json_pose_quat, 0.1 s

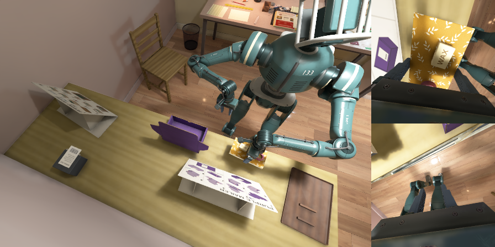R 297 -190 130, 1 15 -99, -1 -99 -15, 39. L 456 30 108, 1 -1 -100, -100 -7 -1, 105. Base. Camera 866 -109 1007, -38 -25 -89, -53 85 -2
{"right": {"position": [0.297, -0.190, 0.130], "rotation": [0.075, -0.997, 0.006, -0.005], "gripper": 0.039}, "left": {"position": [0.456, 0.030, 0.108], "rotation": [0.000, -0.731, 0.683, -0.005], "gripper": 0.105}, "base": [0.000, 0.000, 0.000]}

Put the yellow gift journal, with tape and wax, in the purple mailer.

{"right": {"rotation": [0.076, -0.997, 0.006, -0.005]}, "left": {"gripper": 0.095}, "base": [0.001, -0.016, 0.003]}
